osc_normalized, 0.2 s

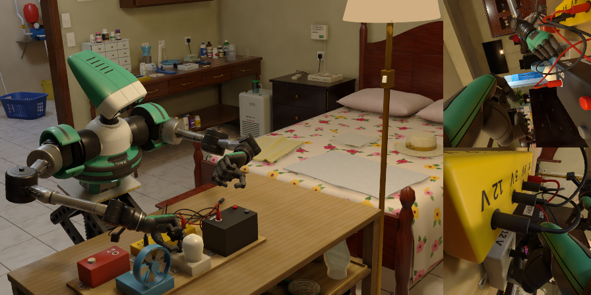R 717 -203 56, 82 10 -57, -11 99 2, 1, tips 16 36 106, 18 58 108, 6 45 63, -11 43 55, -22 42 51. L 760 -26 203, 76 -52 -40, 45 85 -26, 11, tips 18 -28 106, 17 -65 108, 7 -43 74, -10 -40 66, -22 -39 60. Camera 1810 -1114 815, -67 67 -31, 72 69 -5

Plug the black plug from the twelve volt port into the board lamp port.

[0.000, 0.001, 0.032, 0.000, 0.000, 0.000, 1.00, 0.000, 0.000, 0.000, 0.000, 0.000, 0.000, 0.000, 0.000, 0.000, 0.000, 0.000, 0.000, 0.000, 0.000, 0.000, 0.000, 0.000, 0.000, 0.000, 0.000, 0.000, 0.77, 0.000, 0.000, 0.000, 0.000, 0.000, 0.000, 0.000, 0.000, 0.000, 0.000, 0.000, 0.000, 0.000, 0.000, 0.000]
